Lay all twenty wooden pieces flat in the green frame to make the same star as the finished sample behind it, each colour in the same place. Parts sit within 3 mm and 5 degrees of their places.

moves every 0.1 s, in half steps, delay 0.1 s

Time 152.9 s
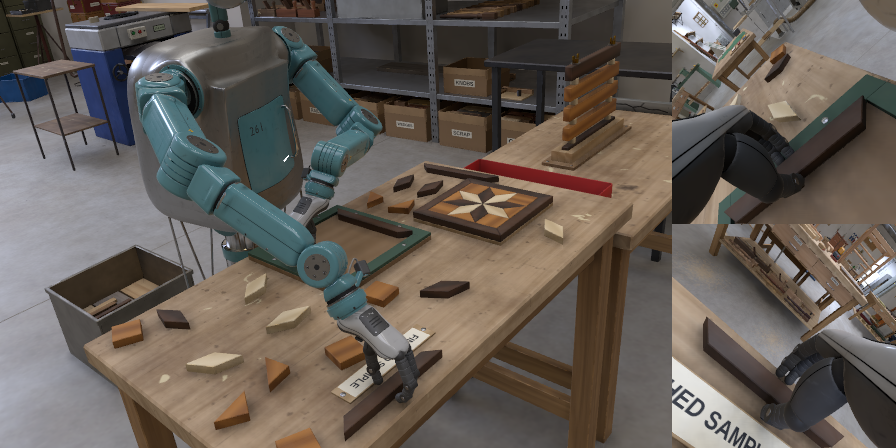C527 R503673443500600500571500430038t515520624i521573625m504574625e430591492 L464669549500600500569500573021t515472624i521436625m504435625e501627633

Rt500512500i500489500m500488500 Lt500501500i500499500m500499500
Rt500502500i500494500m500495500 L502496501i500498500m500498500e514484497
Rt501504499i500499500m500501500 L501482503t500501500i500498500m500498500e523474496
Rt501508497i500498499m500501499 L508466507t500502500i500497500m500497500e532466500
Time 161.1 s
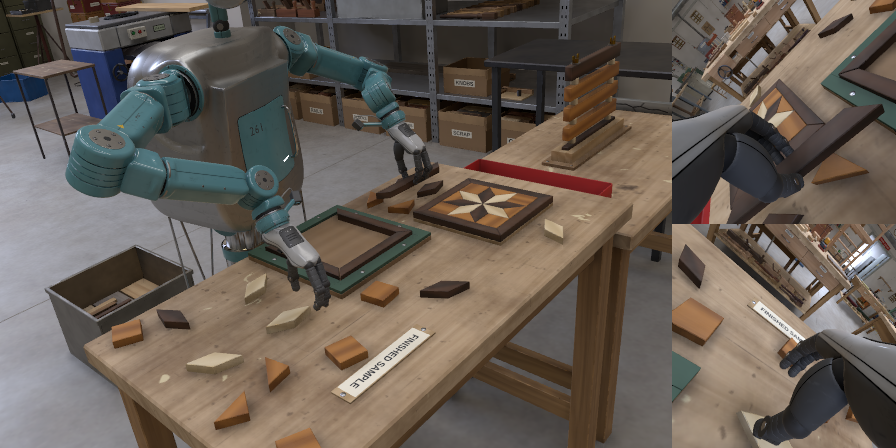C527 R470662498500600500561500421069t515505624i521589625m504588625e396582486 L530657615500600500426499567021t515471624i521436625m504434625e512611707

L467508459500458500500e506548421
L478516474500472500500
L489518489500486500500
L496512499
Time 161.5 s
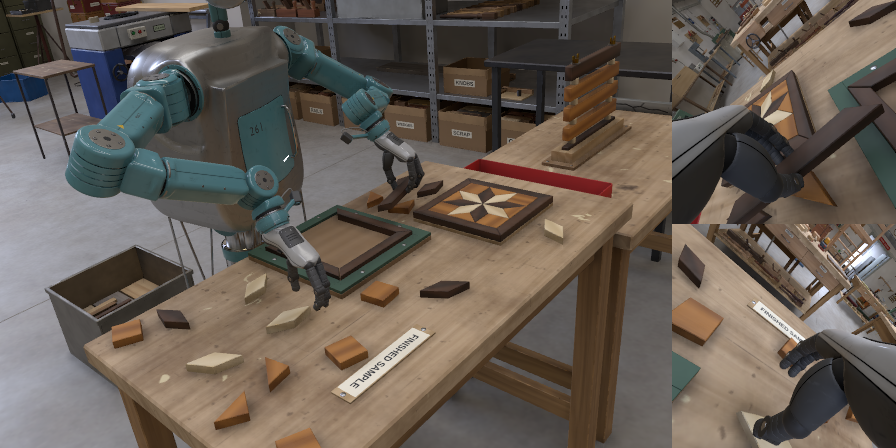C527 R470662498500600500561500421069t515505624i521589625m504588625e396582486 L524659607500600500410500545021t515471624i521436625m504434625e514622691

hold
hold
hold
B497499497
B488495489
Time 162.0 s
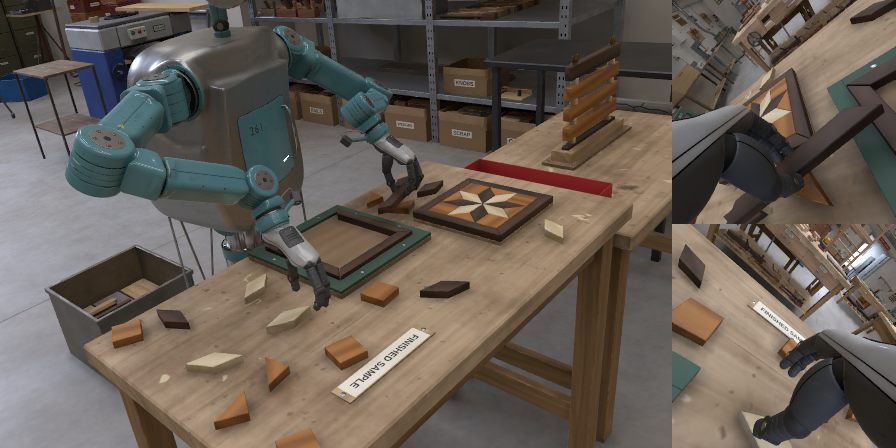C527 R469662498500600500561500421069t515505624i521589625m504588625e396582486 L524660607500600500410500544021t515471624i521436625m504434625e513623691

L498500499 B475490478
R494498500500500500500 L494498500501500498500 B463486467
B453482459
L497498501 B447480454
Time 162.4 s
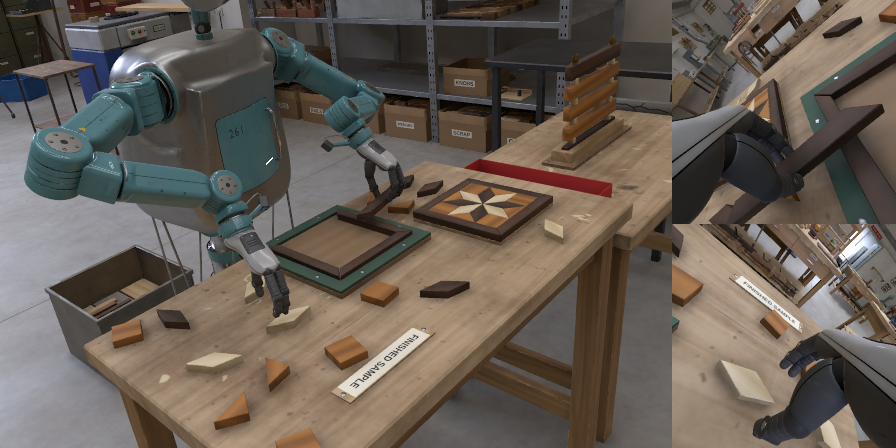C527 R446662496500600500555500416069t515505624i521589625m504588625e377582488 L509660600500600500414500551021t515471624i521436625m504434625e507623686

B445479452
B446480452
B450481455
B457484462
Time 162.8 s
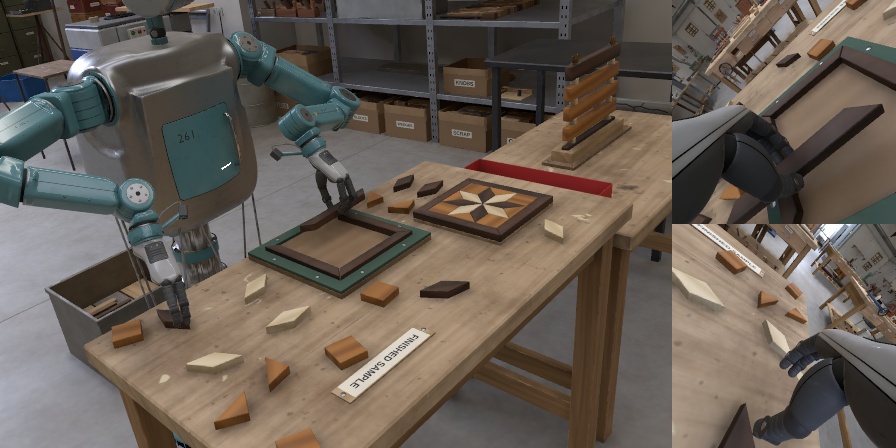C527 R402662496500600500542500409069t515505624i521589625m504588625e333582499 L479660590500600500422500563021t515471624i521436625m504434625e490623675

B467487471
B479492481
hold
hold
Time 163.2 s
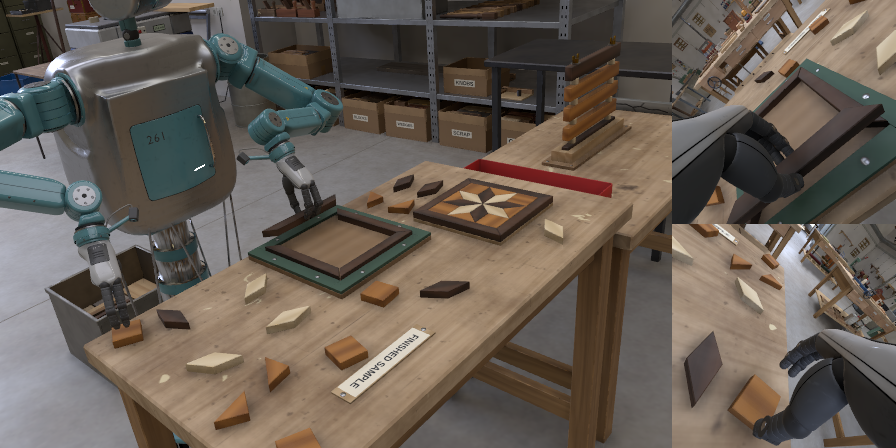C527 R378662499500600500535500406069t515505624i521589625m504588625e305582509 L463660587500600500428500569021t515471624i521436625m504434625e478623670

hold
hold
hold
hold
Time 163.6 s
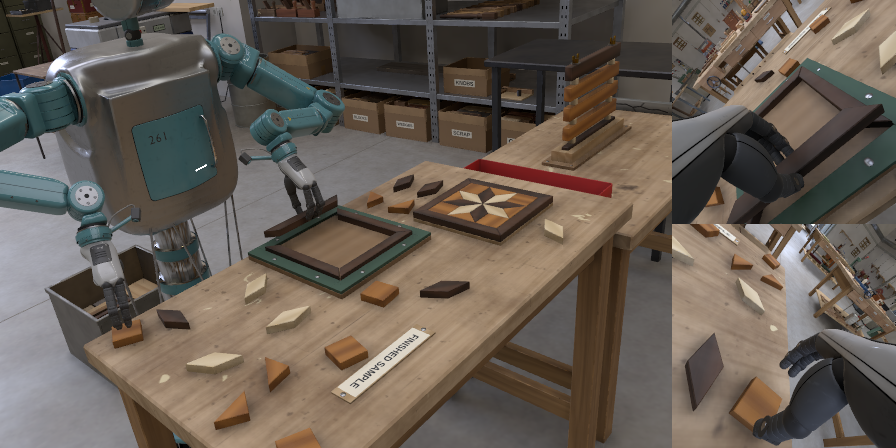C527 R379662499500600500535500406069t515505624i521589625m504588625e305582509 L464660587500600500428500569021t515471624i521436625m504434625e478623670

hold
R495508502500502500500 L497510501
R488518504 L492522503
R490530503500502500500 L492528503
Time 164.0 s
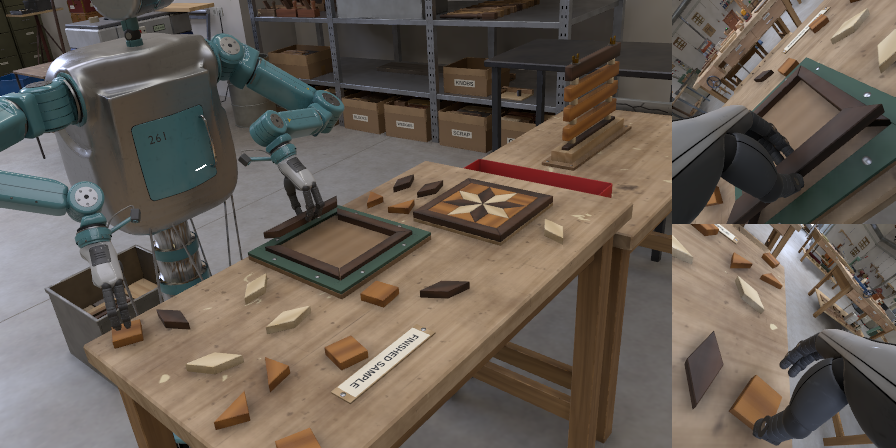C527 R378663500500600500534500406069t515505624i521589625m504588625e305583509 L463663587500600500428500569021t515471624i521436625m504434625e477624670

R498536499 L496526500
R502538501 L501518496498498499500i499506499m501504499
R500534500 L504510495
R500520500 L504504495500500500500
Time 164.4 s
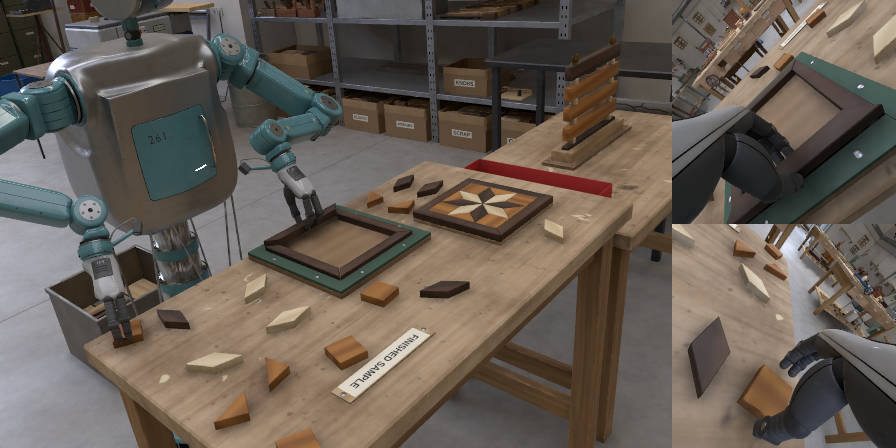C527 R378670500500600500534500406069t515505624i521589625m504588625e307585509 L463667587500600500427501568021t515471624i521435626m504435625e476625671

R500510500 L503502497
R500502500 L503506499
L500510500
L499510502
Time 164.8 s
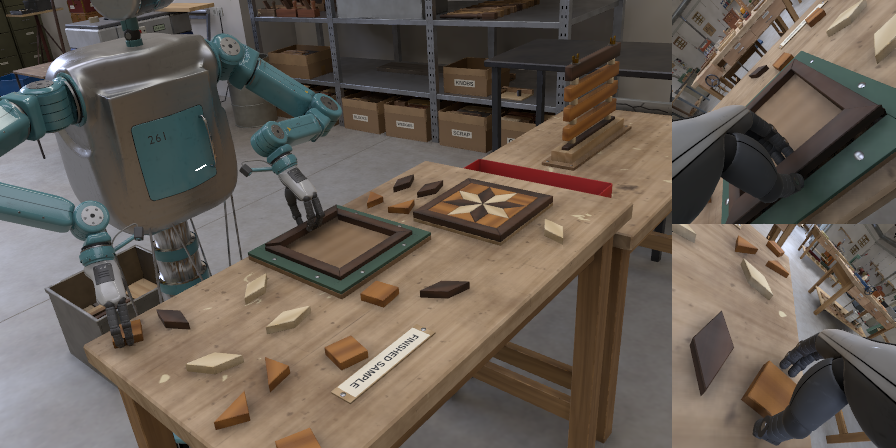C527 R378672500500600500534500406069t515505624i521589625m504588625e308586508 L463668587500600500427500569021t515471624i521435626m505435625e476626671

hold
L497502503
hold
hold
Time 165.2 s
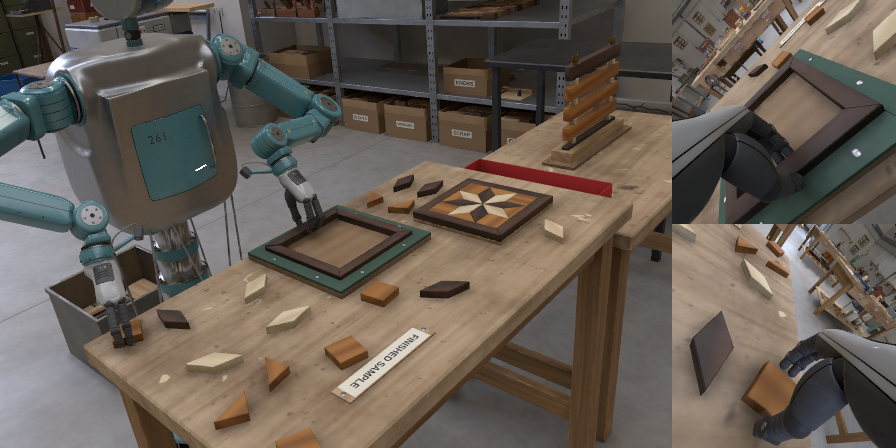C527 R378672500500600500534500406069t515505624i521589625m504588625e308586508 L463669587500600500427501569021t515471624i521435626m505435625e476626671

hold
Rt501507500i500495500m500494500 Lt501495499i500503499m500502499
Rt501512500i500489500m500489500 Lt500501500i500501500m500501500
Rt500512500i500488500m500488500 Li500499500m500499500
Rt500502500i500499500m501500500 L499498502t500502500i500498500m500498500
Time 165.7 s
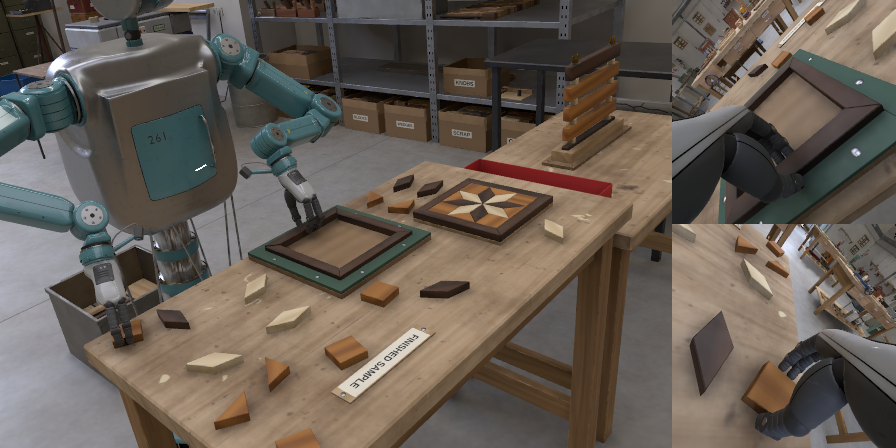C527 R378672500500600500534500406054t515512624i521582625m504581625e308586508 L463669587500600500427500569023t515472624i521434626m505434625e476626671

Rt500505500i500499500m501500500 L501484503t500502500i500498500m500498500
Rt500510499i500497499m500499499 L509464504t500503500i500497500m500497500
Ri500495499m500497499 L535444516500506500500t500508500i500491499m500492500
Rt501510499i500493499m500494499 L563436530500510500500t500513500i500487499m500487500
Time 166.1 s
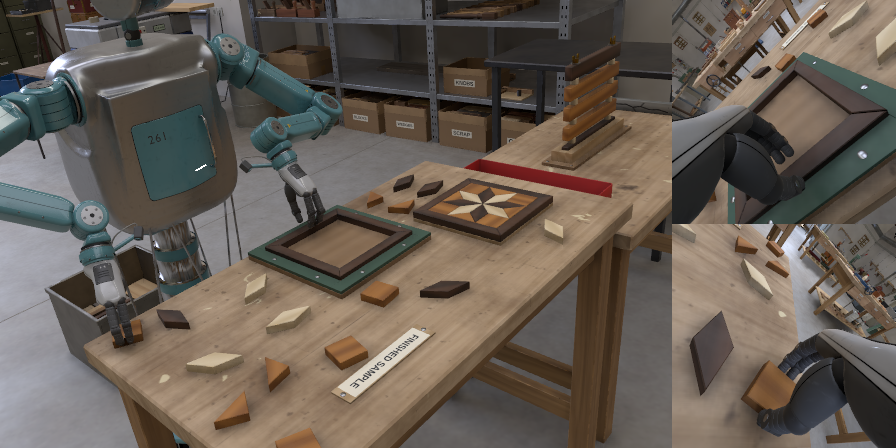C527 R377672499500600500534500406052t515515624i521581625m504581625e308586508 L466662589500600500428500570031t515476624i521430626m505430625e478623673

Rt501510499 L592454544500514500500t500517500i500484499m500483500e534422581
R500496500 L610478553500518500500t501515500i500486500m500486500
R500482500 L620492557500518500500
R505464504 L616498555500518500500
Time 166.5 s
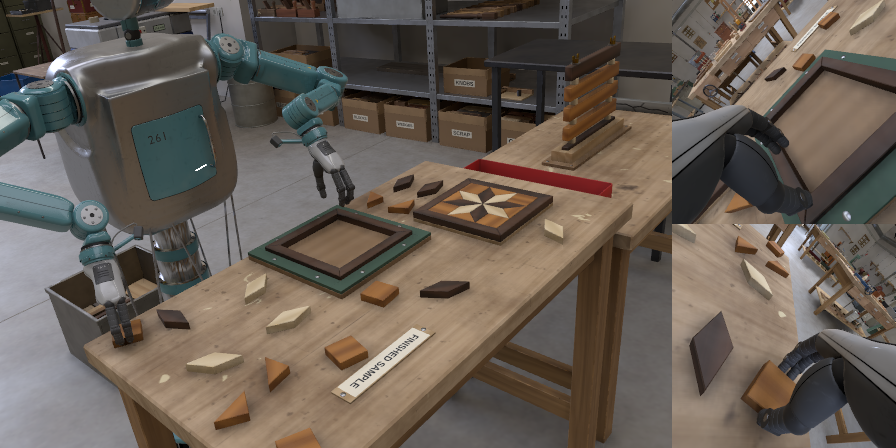C527 R378671500500600500534500406051t516514624i521580625m504580625e307585508 L488656599500600500437500578066t515493624i521412625m504412625e483606691

R519444516502498501500 L597500548500514500500t500502500
R541434532504494501500 L574498536500512500500
R569448554506488502500e565482479 L542500519
R592472571507484503500e606488471 L517500507
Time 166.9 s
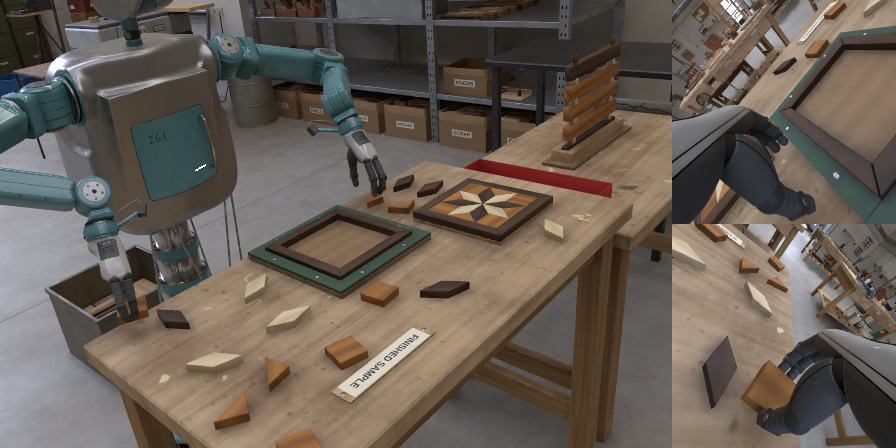C527 R386659506499600502538502408051t516514624i521580625m504580625e312582507 L504655607500600500444500583069t515495624i521411625m504411625e482599699

R602490580507484505500e629494474
R603498582507484505500
R602500584507484503500
R600500583507484503500
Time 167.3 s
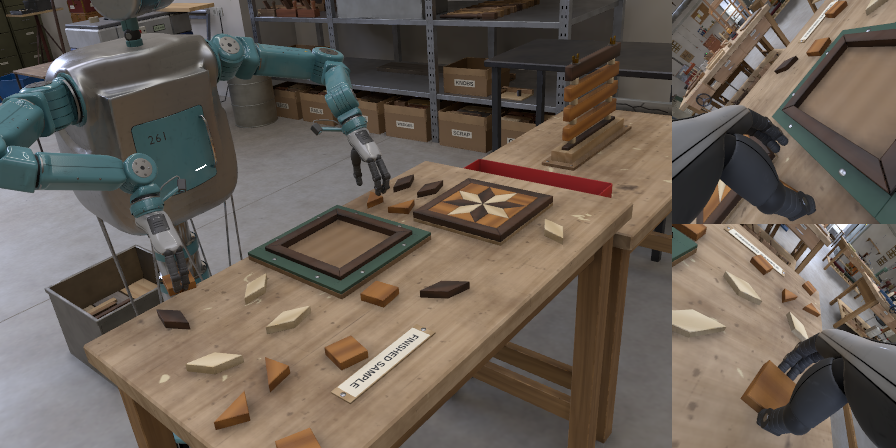C527 R405658522496600506547508412051t516514624i521580625m504580625e334581503 L504655607500600500444500583069t515496624i521411625m504411625e482599700

R603500582507484503500
R603500582507484503500
R603500582507482503500
R603500582507482503500
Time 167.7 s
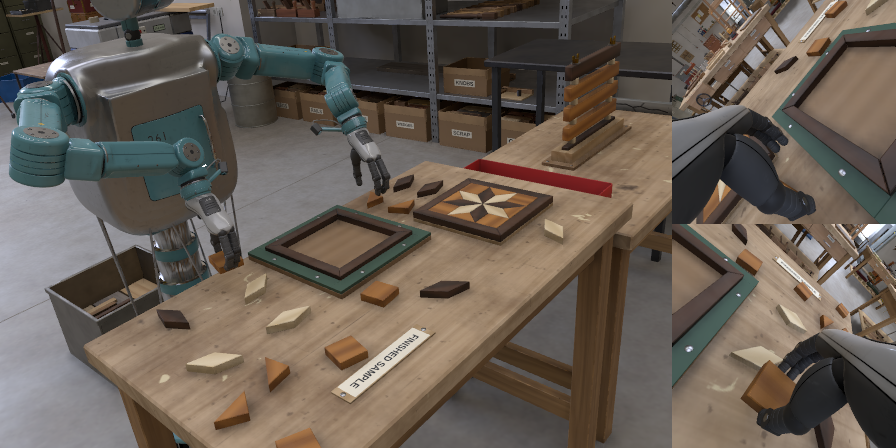C527 R426658540492599511557514419051t516514624i521580625m504580625e360584508 L504655607500600500444500583069t515496624i521411625m504411625e482599699

R603500582507484505500
R601500581507484505500
R597500580507484503500
R588502572506486502500
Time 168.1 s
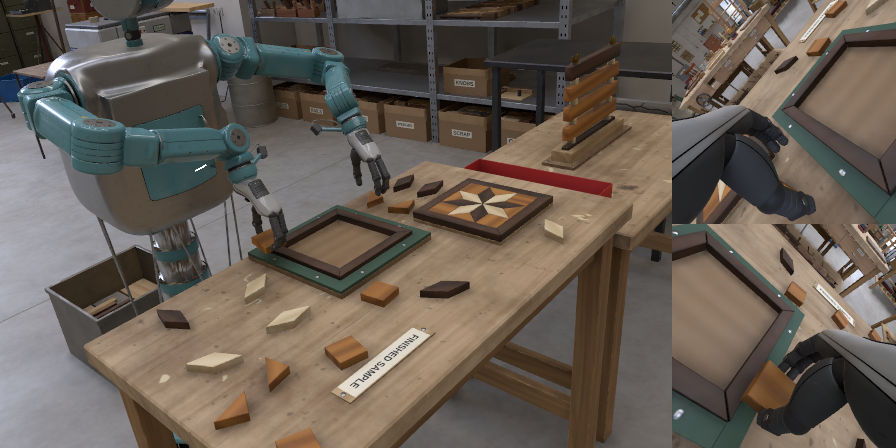C527 R448658557486598515566520427051t516514624i521580625m504580625e382586520 L504655607500600500444500583069t515496624i521411625m504411625e482599699

R562512551504490501500
R535522527502494501500
R514516508
R504506501
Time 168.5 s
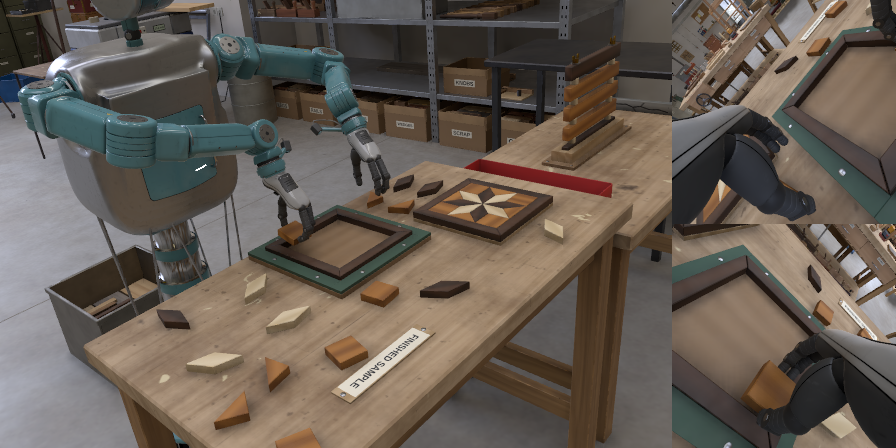C527 R459661567483597516570523432051t516514624i521580625m504580625e393589533 L504655607500600500444500583069t515496624i521411625m504411625e482599699

hold
hold
R501506496
R503512497501498498500
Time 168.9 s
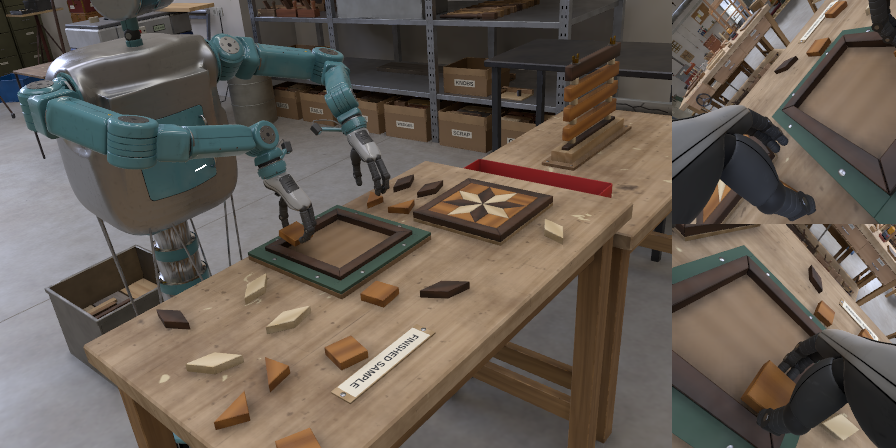C527 R459661567484597516570523432051t516514624i521580625m504580625e393589533 L504655607500600500444500583069t515496624i521411625m504411625e482599699

R505516498
R505516498500498500500
R504518500
R503520499
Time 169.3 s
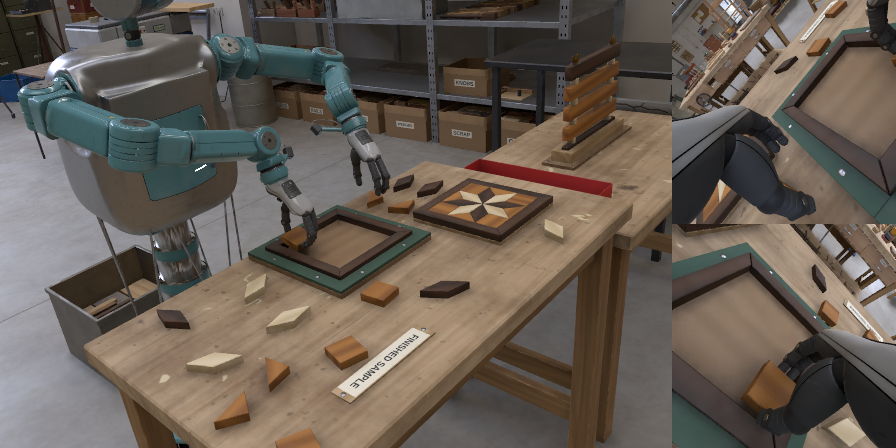C527 R460665567484597516571523433051t516514624i521580625m504580625e393591533 L504655607500600500444500583069t515496624i521411625m504411625e482599699

R496518499
R494512500
R494506498
R496502499
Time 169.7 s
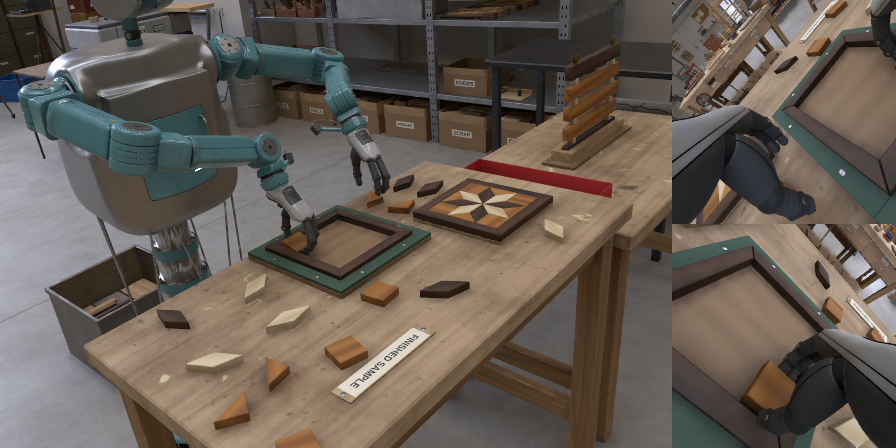C527 R460668567484597516571523433051t516514624i521580625m504580625e393593534 L504655607500600500444500583069t515496624i521411625m504411625e482599699

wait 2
Rt500508499i500495500m500497499
Rt500503500i500498500m500499500
Rt500499500i500501500m500501500
Rt500499500i500501500m500501500
R497500501t500498500i500502500m500502500
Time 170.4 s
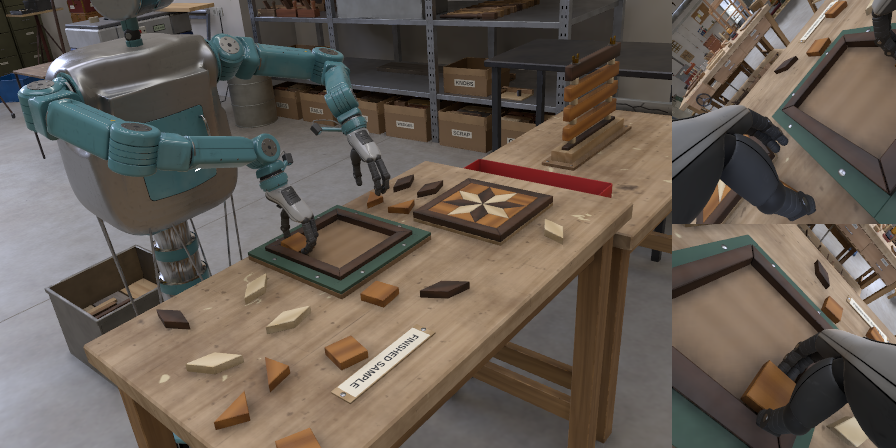C527 R459668566484597516571523433053t516513624i522581625m504581625e393593533 L504655607500600500444500583069t515496624i521411625m504411625e482599699

R497500503t500498500i500503500m500503500
R493500508t500494500i500506500m500506500
R489500511t500493500i500506500m500506500
R490500509
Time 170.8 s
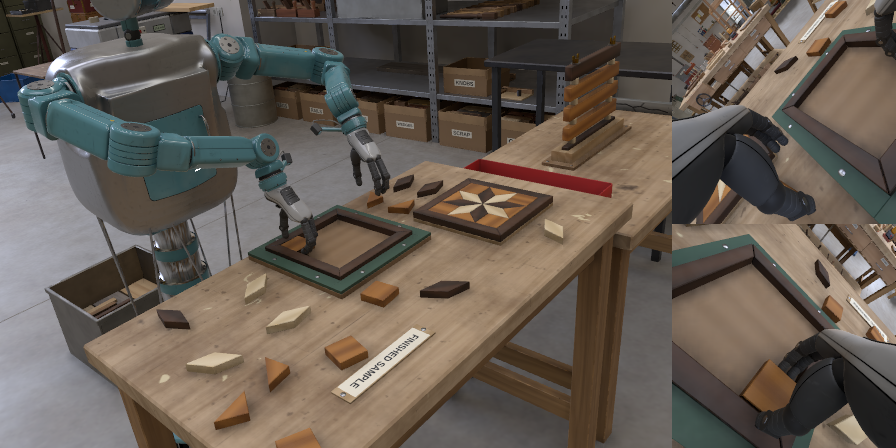C527 R458668567484597516571523433059t516510624i522585625m504585625e393593533 L504655607500600500444500583069t515496624i521411625m504411625e482599699

Rt499497500
R500500500
R503496497i499500500 L499500497
R503482493 L490500481
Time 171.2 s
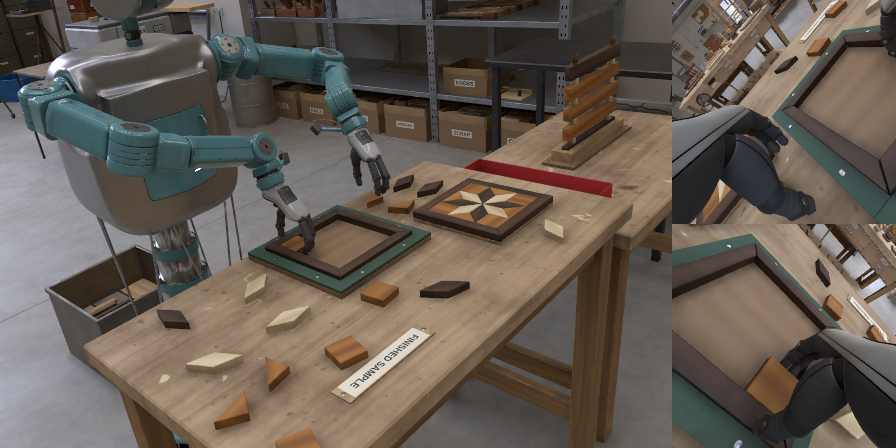C527 R457668568484597516571523433069t515505624i522589625m504589625e392593533 L504655607500600500444500583069t515496624i521411625m504411625e482599699

R499468482500502500500 L478500459
R482462454498508499500 L463500427
R466464424497512497500 L448500399e515550405
R452478399495516496500 L440500386e509550387
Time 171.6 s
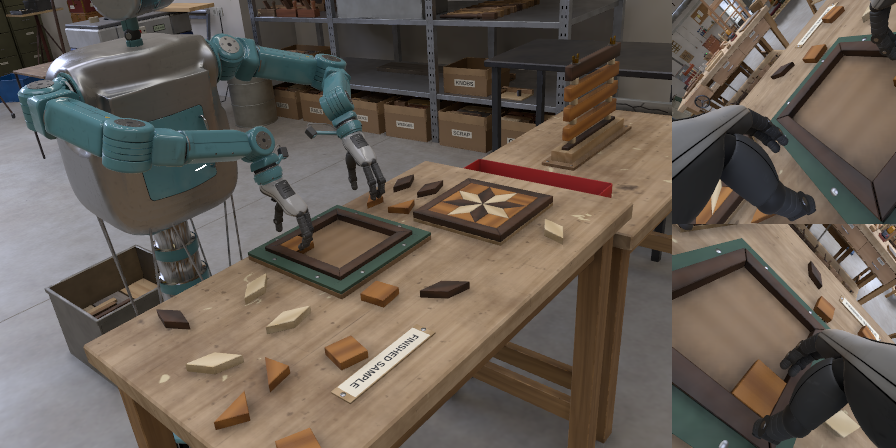C527 R456662563484598516569522431069t515505624i521589625m504589625e390589529 L500655599500600500444500583069t515496624i521411625m504411625e484604692

R445494385495520496500 L439500383e501544380
R441500384495520496500 L437500384e492538376
R441500384494520498500 L439500383e483530377
R442500382494520498500 L439500383e474520377
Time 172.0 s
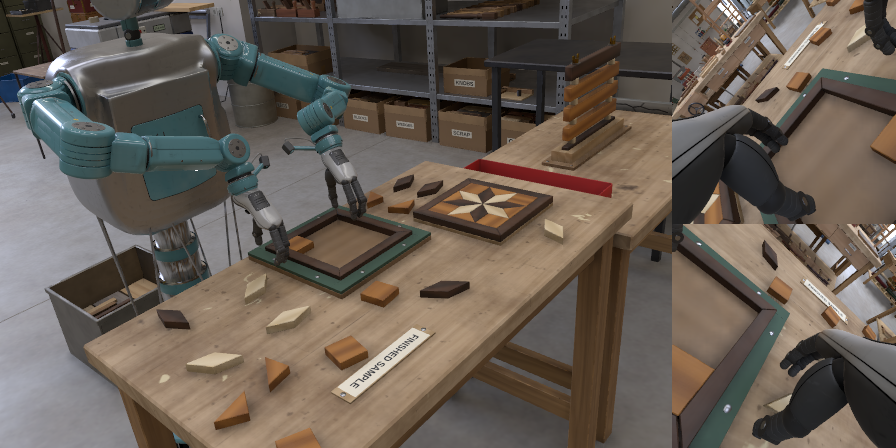C527 R444660537490599514559517421069t515505624i521589625m504589625e371585513 L485656571500600500444500583069t515496624i521411625m504411625e483615660

R442500382494520498500 L438500385e467512379
R442500382494520498500 L438500385e459506382
R444500383494520498500 L438502385e451498386
R444500383494520498500 L444508393
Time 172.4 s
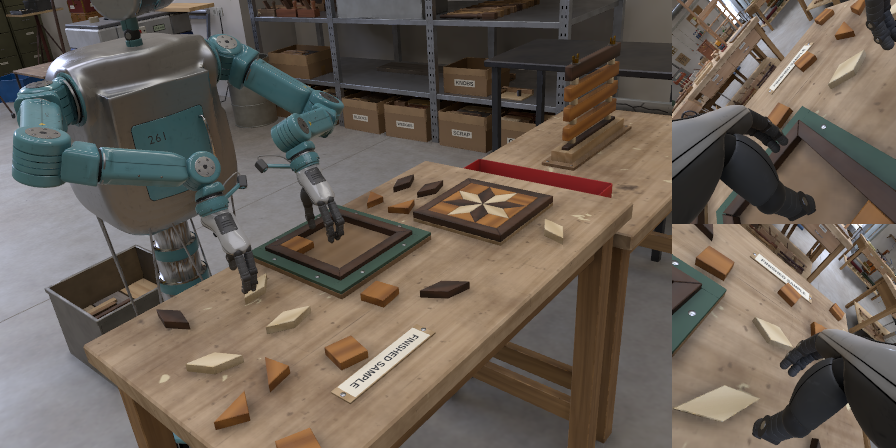C527 R433660515494599512548513413069t515505624i521589625m504589625e359584508 L474656549500600501444499583069t515495624i521411625m504411625e477616640

R444500383493520497500 L452516410
R443500384493520497500 L469526442
R443500384494520498500 L485530473
R444500383494520500500e463494496 L497524492
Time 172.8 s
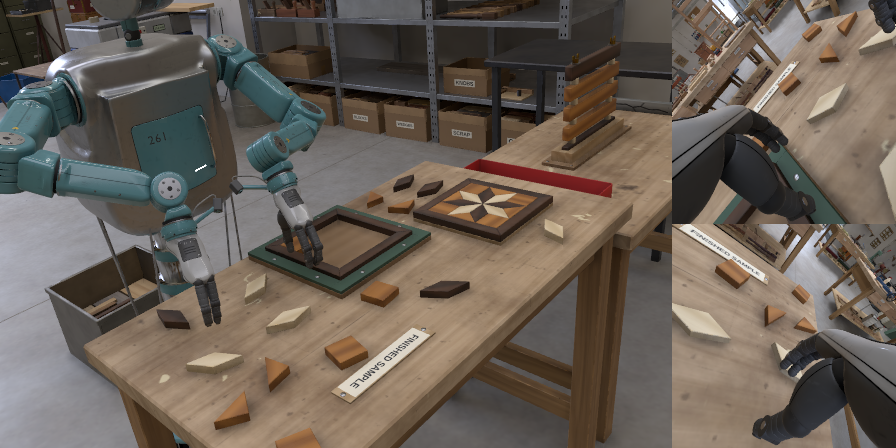C527 R421660490497600508535508407069t515505624i521589625m504589625e345583504 L464659530500600501444499583069t515495624i521411625m504411625e467615622

R444500383492520499500e468494498
R444500383492520499500
R444502387494520500500
R449500396494518500500
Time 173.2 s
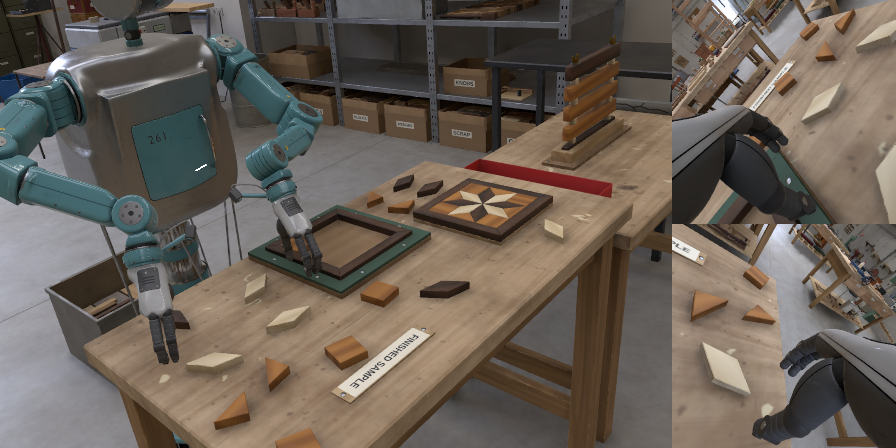C527 R408660461499600504519504402069t515505624i521589625m504589625e338583504 L464662529500600500444500583069t515495624i521411625m504411625e465616621

R458502412494516498500
R473508444 L500500500
R488512476497504501500
R498508495
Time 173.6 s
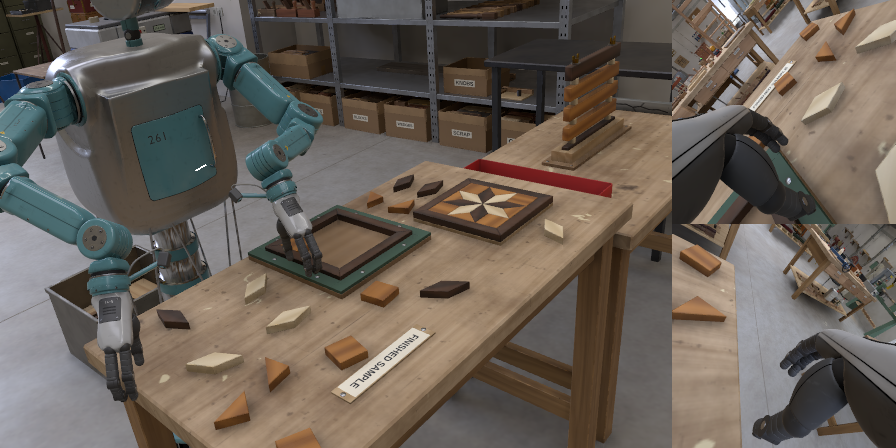C527 R401661446500600501510501401069t515505624i521589625m504589625e338585504 L464662529500600500444500583069t515495624i521411625m504411625e465616622

R500504500
hold
hold
B501500501
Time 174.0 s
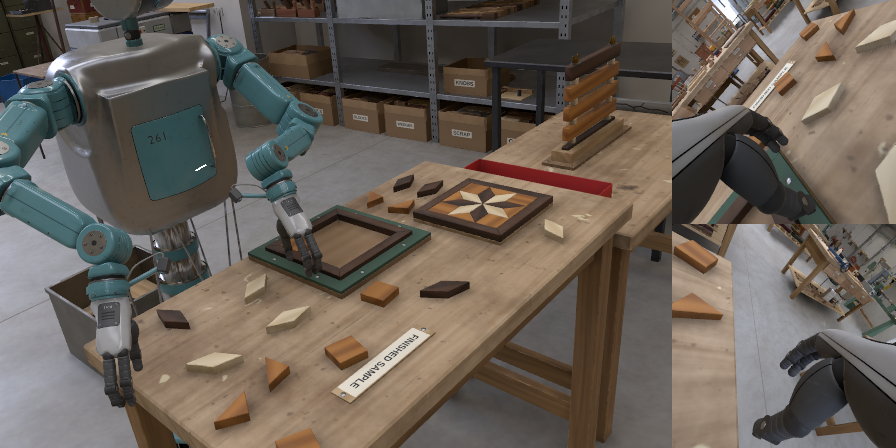C527 R400662445500600500510500400069t515505624i521589625m504589625e339586504 L464662529500600500444500583069t515495624i521411625m504411625e465616621

B506495506
B515487516
B526478528
B536471538
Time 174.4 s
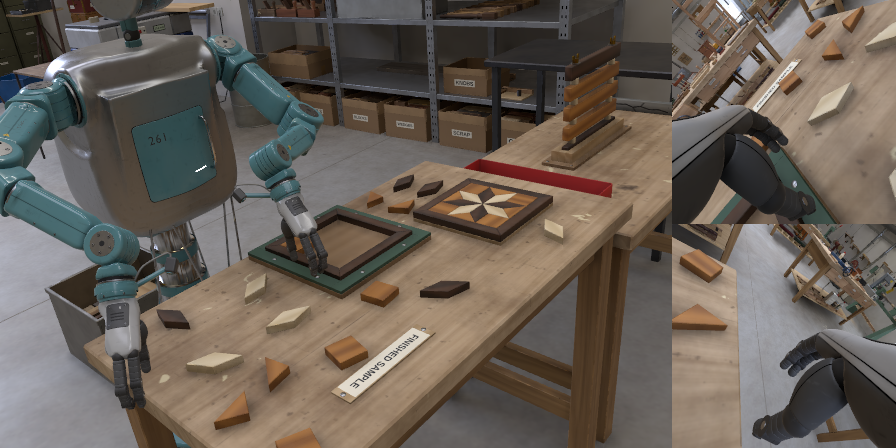C527 R407661441500600500513500401069t515505624i521589625m504589625e342586499 L468661527500600500441500581069t515495624i521411625m504411625e466616620

B542466545
B546464548
B546463549
B544465547
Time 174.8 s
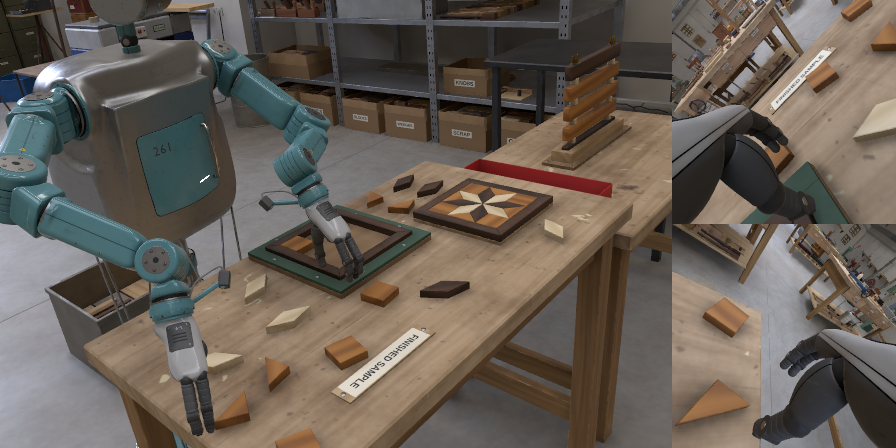C527 R437662425500600500527500404069t515505624i521589625m504589625e363586475 L485662518500600500431500572069t515495624i521411625m504411625e470616611

B539469543
B532474535
B522482524
B512491513
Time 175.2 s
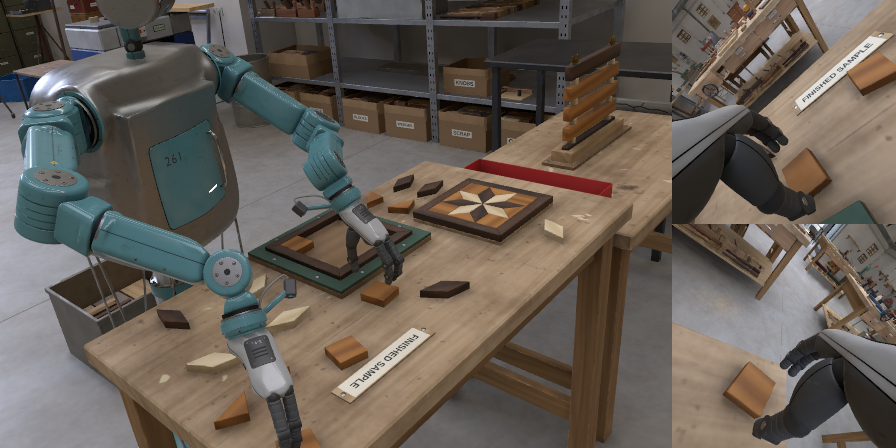C527 R466662414499600500538501408069t515505624i521589625m504589625e388586454 L502662513500600500422500563069t515495624i521411625m504411625e475616602

hold
hold
hold
hold
